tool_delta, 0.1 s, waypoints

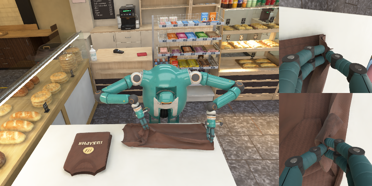R -3 962 1033, 35 89 -30, 11 -36 -93, 0, tips 0 -6 146, 12 7 148, -12 4 147. L 450 1009 923, -8 82 -57, -2 -58 -82, 0, tips 0 8 147, 12 -9 147, -12 -8 147. Base. Camera 1910, -3 54 84, 100 5 0

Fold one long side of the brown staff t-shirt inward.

R494517513490496499500t500530481i500475485m500479488 L499508506489500501500t500469480i500522489m500523488 B500500500
